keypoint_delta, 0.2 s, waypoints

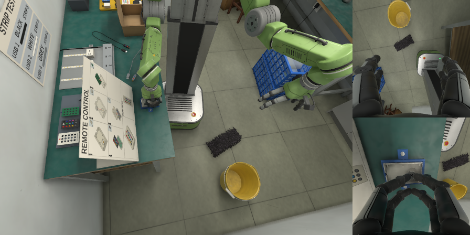R -67 764 415, 0 100 0, 98 0 18, 4, tips 18 -8 146, 18 13 146, -18 6 146, -18 -6 146. L 479 568 323, 0 100 0, -100 0 0, 126, tips 18 74 147, 18 -74 147, -18 -74 147, -18 74 147. Base. Camera 1584, 7 92 40, 100 -8 0

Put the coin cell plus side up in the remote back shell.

R500507501504501501496501499t500505498i500493497m500494497r500506497 L500500500500500500500500500 B500500501
